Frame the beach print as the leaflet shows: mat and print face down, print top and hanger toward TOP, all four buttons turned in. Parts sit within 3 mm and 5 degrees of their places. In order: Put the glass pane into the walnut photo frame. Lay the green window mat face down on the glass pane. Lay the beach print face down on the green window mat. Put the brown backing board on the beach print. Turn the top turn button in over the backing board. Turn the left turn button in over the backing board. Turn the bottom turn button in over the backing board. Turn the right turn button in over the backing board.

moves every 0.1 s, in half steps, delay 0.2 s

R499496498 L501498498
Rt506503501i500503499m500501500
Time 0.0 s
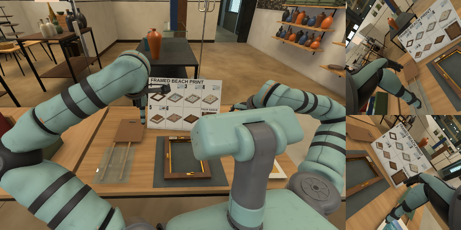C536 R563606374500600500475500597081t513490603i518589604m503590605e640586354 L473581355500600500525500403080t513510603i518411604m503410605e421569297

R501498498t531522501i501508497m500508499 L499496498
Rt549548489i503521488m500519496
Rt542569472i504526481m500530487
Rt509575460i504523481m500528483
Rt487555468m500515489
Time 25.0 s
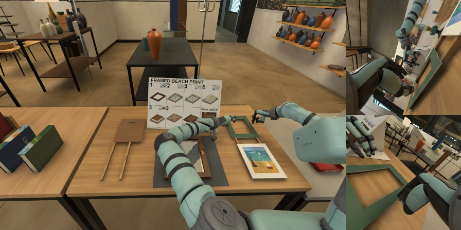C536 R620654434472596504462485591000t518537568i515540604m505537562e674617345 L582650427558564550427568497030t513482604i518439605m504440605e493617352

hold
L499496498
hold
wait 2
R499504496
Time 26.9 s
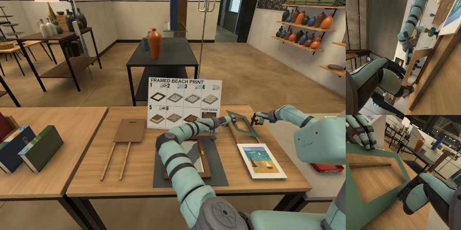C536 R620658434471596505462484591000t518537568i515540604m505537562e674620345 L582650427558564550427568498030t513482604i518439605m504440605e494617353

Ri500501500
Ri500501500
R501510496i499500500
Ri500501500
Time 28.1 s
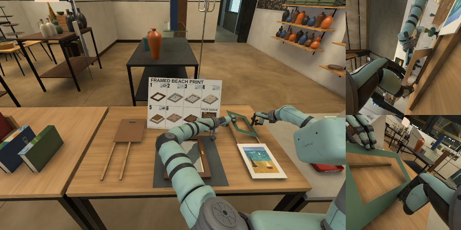C536 R620659434471596505463484591000t518537568i515538604m505537562e674620345 L582650427558564550427568498030t513482604i518439605m504440605e494617353

Ri499504501 L501496498
Ri499502500
Ri499503501 L506498498499500498500
Ri499504501 L514500498500500494500
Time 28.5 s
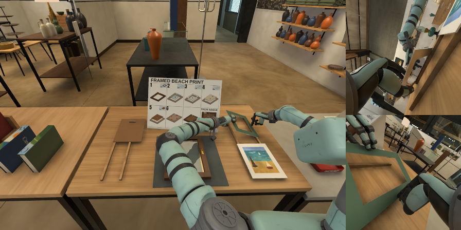C536 R620659434471596505463484591000t518537568i515538604m505537562e674620345 L582650427558564550427568498030t513482604i518439605m504440605e494617353

L520500498501500489500
L522500497501500489500
Ri499504501 L518494499500500492500
L514488498500500492500
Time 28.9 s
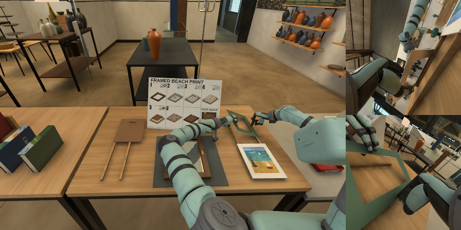C536 R620659434471596505463484591000t518537568i515538604m505537562e674620345 L586650427562560550431572498030t513482604i518439605m504440605e496621353

L512480498499500490500
L510476499500500492500
Ri499505501 L510474499502500491500t500495500i500504500m500505500
L510474499502500491500
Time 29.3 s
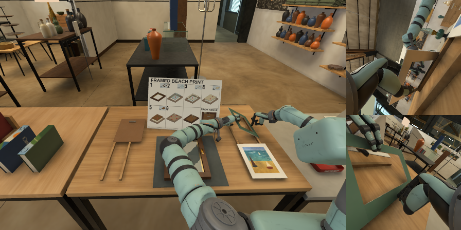C536 R620659434471596505463484591000t518537568i515538604m505537562e674620345 L589647427566557550436577498030t513482604i518439605m504440605e497623354

L506480498500500494500i500504500
Li500501500
Lt501487497i500508498m500505498
Ri499505502 L499498498t502481494i499513496m500507497
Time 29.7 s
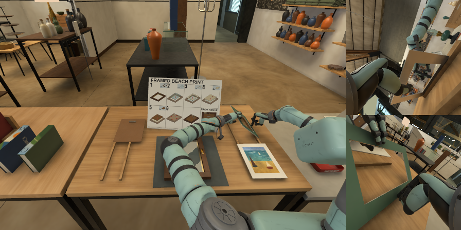C536 R620659434472596505463484591000t518537568i515538604m505537562e674620345 L591643427568554550439579498021t513478604i518443605m504444605e498623354

Lt503474489i499517494m500510496
Lt503477488i499516493m500509496
Ri499505502 Lt502481490i500515493m500508497
Ri499504501 Li500516493
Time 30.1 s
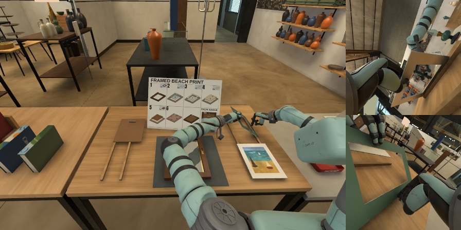C536 R620659434472596505463484591000t518537568i515539604m505537562e674620345 L591643427568554550439579498000t514462600i517452603m503452602e498623354

Ri499505501 Lt502481490i499516493m501508498
Ri499506502 Lt502479488i496516493m501508498
Lt502478487i498517492m501509497
R497502497 Lt503477487i501518492
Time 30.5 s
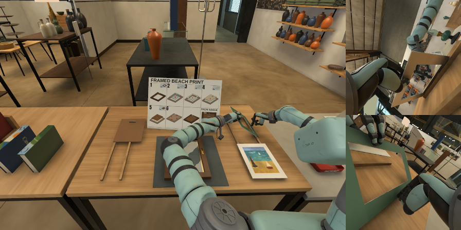C536 R620659434472596505463484591000t518537568i515539604m505537562e674620345 L591643427568553550439579498000t514463601i516453603m504453604e498624354

R506492498i499506502
R516476499 L499496498
R522458497i499500500e506478498 L499492496
R525448494i501496499 L501488496
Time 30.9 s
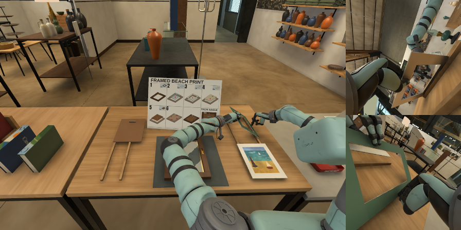C536 R622657435472596504462485591000t518537568i514545606m505537562e675619345 L591643427568554550439579498000t514463601i516454604m504453604e498623354

R526446496 L501476496
R525446499 L499464496
R525446499 L498456499
R522452497i500499500 L498452499
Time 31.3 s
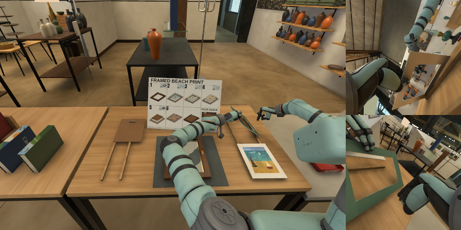C536 R628646435472596505462485591000t518537568i515541605m505537562e677613344 L591639427568553550439579498000t514463601i516453604m504454604e497621354

R513468496 L501452496i500519490m500509496
L501456496
L499468498
L499478498
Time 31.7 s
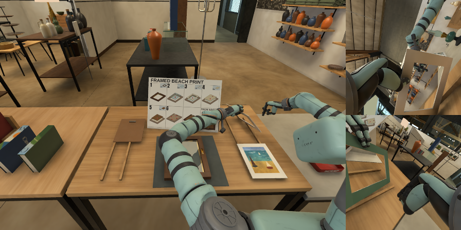C536 R631640435472596504462485591000t518537568i515540605m505537562e678611343 L591629427568554550439579498000t516461601i518453604m505454604e496614354

hold
L499494496m499509494
hold
Lt501479488
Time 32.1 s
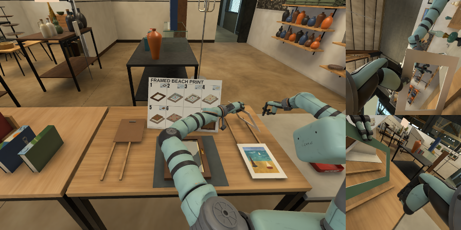C536 R631640435472596504462485591000t518537568i515540605m505537562e678611343 L591627427568554550439579498000t516461601i519453604m504454604e496612354

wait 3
L499498496
hold
L499496496
hold
hold
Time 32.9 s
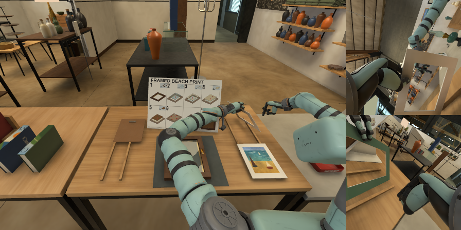C536 R631640435472596504462485591000t518537568i515540605m505537562e678611343 L591627427568554550439579498000t516461601i519453604m503454604e496612354

L499476496
L499454496
L499446496t500480488i498520489m501509495
L499450496
L499464498
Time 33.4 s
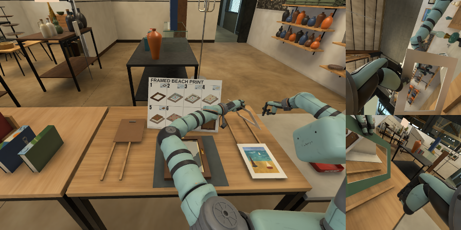C536 R631640435472596504462485591000t518537568i515540605m505537562e678611343 L591621427568554550439579498000t516461601i519453604m503454604e496607353

L499478498
L499490498
hold
hold
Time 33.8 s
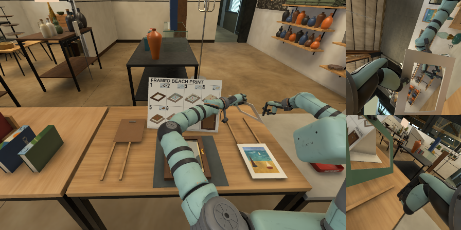C536 R631640435472596504462485591000t518537568i515540605m505537562e678611343 L591615427568554550439579498000t515461601i517453604m503454604e496603353

L491496490507504502500
L483496484519508507500
L467498474533518513500t500481489i500521488
L452498465546526520500
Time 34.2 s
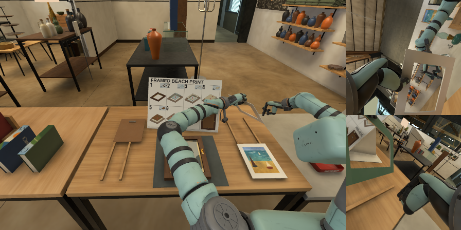C536 R631640435472596504462485591000t518537568i515540605m505537562e678611343 L589614426568553551438578502000t515461601i517453604m503454604e494603352

L446498460553530522500
L444498459553532522500
L444498459553532522500
L444498459553534522500e481484485
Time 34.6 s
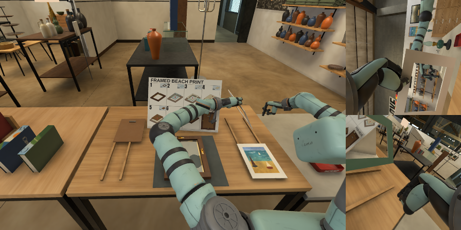C536 R631640435472596504462485591000t518537568i515540605m505537562e678611343 L579614419572544554432562540000t515461601i517453604m503454604e486601348

L445500458551534522500
L444500459551534522500
L444500461551534522500
L444500461553536522500
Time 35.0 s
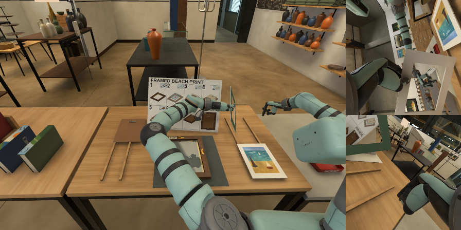C536 R631640435472596504462485591000t518537568i515540605m505537562e678611343 L567614410578534552439528574000t515461601i517453604m503454604e480598344

L445502462551536522500
L445502464551536522500
L446502466550536520500t499481490
L446502468548538521500
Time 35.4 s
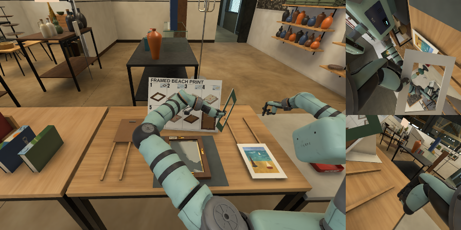C536 R631640435472596504462485591000t518537568i515540605m505537562e678611343 L555615402586529543459487590000t515461601i517453604m503454604e476595339

L447502470549540523500e495478489
L448502472549540523500
L450502471547540523500
L450502471545542524500
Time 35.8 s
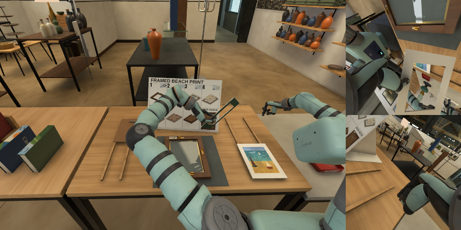C536 R631640435472596504462485591000t518537568i515540605m505537562e678611343 L543616396592529528490449585000t514462601i517453604m503454604e473591335

L449502476542542523500
L449502478542544523500
L449502478540546523500
L450502480540548523500
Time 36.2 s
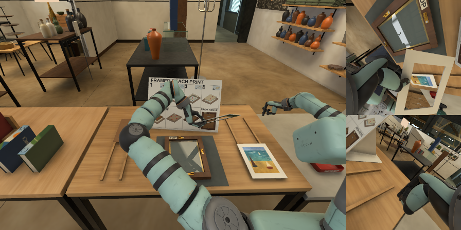C536 R631640435472596504462485591000t518537568i515540605m505537562e678611343 L531618390592537511523425561000t514462601i517453604m503454604e470587330

L452502479539548524500
L450500480537550524500
L451500482533552526500
L451500483531552526500
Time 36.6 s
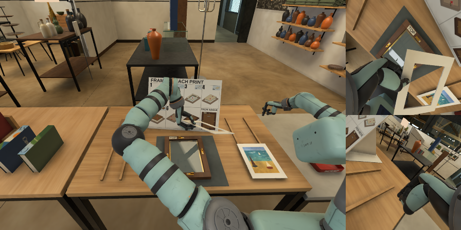C536 R631640435472596504462485591000t518537568i515540605m505537562e678611343 L520619385585552492553418523000t514462601i517453604m503454604e466585324

L452500485528550525500
L456500486523548522500
L465498488518542519500
L474496489513530515500
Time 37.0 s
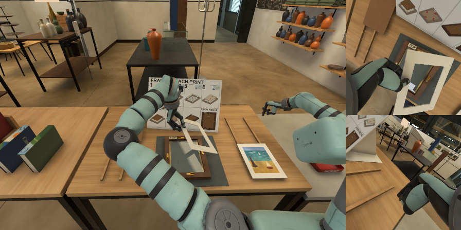C536 R631640435472596504462485591000t518537568i515540605m505537562e678611343 L508621382567570476568429481000t514462601i517454604m503454604e464583319

L486496494509518508500
L493496496504510505500
hold
hold
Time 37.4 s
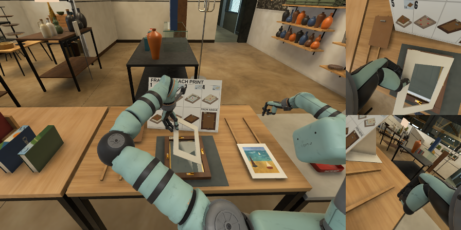C536 R631640435472596504462485591000t518537568i515540605m505537562e678611343 L502621381554578470568438461000t514462602i517454604m503454604e463583316

L501498498
hold
L501500498e505494503
L500516500496498493500
R501496498 L500534500492496488500
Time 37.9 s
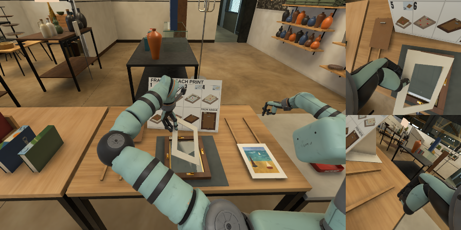C536 R631640435472596504462485591000t518537568i515540605m505537562e678611343 L502621380553579469568438461000t514462602i517454604m503454604e463582316

L498544501490494486500
L498544501490494486500
L498540501490494488500
L500536500493496492500
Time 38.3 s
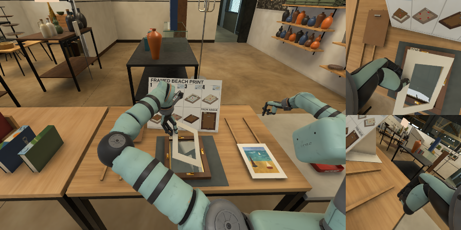C536 R631640435472596504462485591000t518537568i515540605m505537562e678611343 L502629381561572466564430467000t514462602i517454604m503454604e462585317

L501530498496498495500
L501522498
L501514496499500498500
L500508492
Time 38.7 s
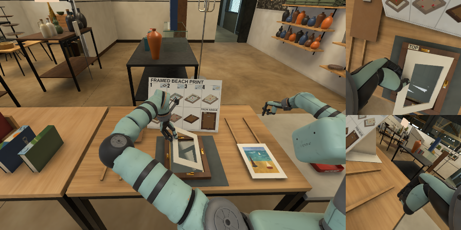C536 R631640435472596504462485591000t518537568i515540605m505537562e678611343 L502637381566566464560425472000t514462602i517454604m503454604e462588318

L498508494495500497500
L500512500493500496500
L500516506490500495500
L500518508486500496500
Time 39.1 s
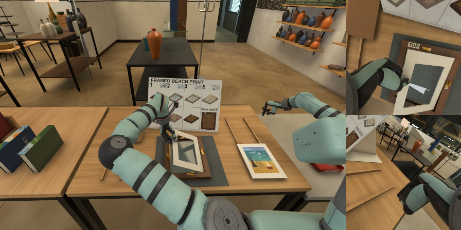C536 R631640435472596504462485591000t518537568i515540605m505537562e678611343 L501640380567564462559423474000t514462602i517454604m503454604e462589319

L500516506488500495500
L501512502494500494500
L502506499498500494500
L502502499t499485492i500516492m501507496
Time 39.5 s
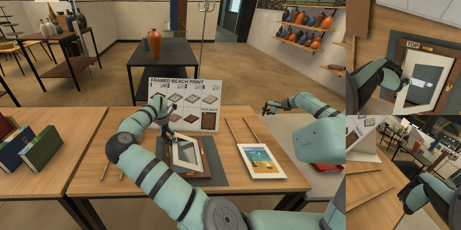C536 R631640435472596504462485591000t518537568i515540605m505537562e678611343 L501644382569558457556419481000t514462602i517454604m503454604e464591324

L501504498502500506500t500495498i500506498m500503499
L501504498500500515500t500501500i501500500m500499500
L501502498499500517500t500501500i501499500m500499500
L503502497499500519500m500501499
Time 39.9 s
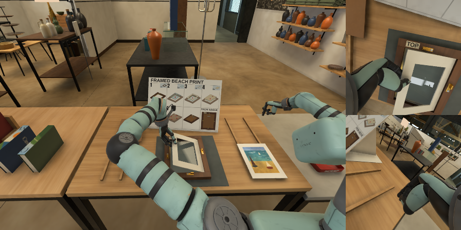C536 R631640435472596504462485591000t518537568i515540605m505537562e678611343 L501646382569559457557420481000t513463602i516453604m503454604e464591324

L503502497500500521500m500500499
L501504496500500521500t500504500i500497500m500497499
L501508496501500523500t500510502i501492501m500493500
L503508497499500525500t500511502
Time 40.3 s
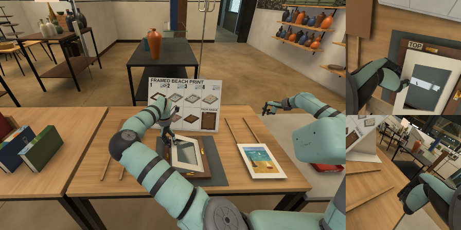C536 R631640435472596504462485591000t518537568i515540605m505537562e678611343 L501648382560568457568429482001t513464602i517451604m503451604e466589326

L503508497499500525500t500513502i501490501m500491501
L505508496499500525500t499510501m500493501
L505506496499500525500i500496500
L507504496499500525500t500502500i500500499m500499500
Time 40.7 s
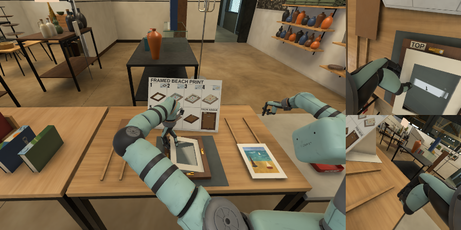C536 R631640435472596504462485591000t518537568i515540605m505537562e678611343 L501651382546577456580442482022t513477604i518441605m503443605e469588329

L507500496499500523500t500506500i500495500m500495500
L507500496499500523500t500507500i500494500m500494500
L507500496499500523500
L503500497499500523500t500502500i500499500m500498500
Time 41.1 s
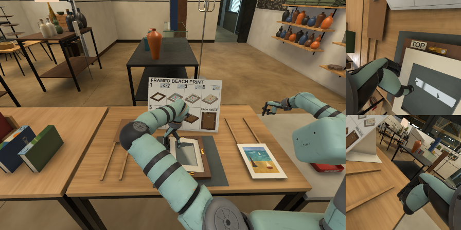C536 R631640435472596504462485591000t518537568i515540605m505537562e678611343 L501652382531584456589458482033t513483604i518437605m503438605e473586333

L495500497t500503500i500498500m501497500
L486498496499500504500
L486496496m500498500
L491498497
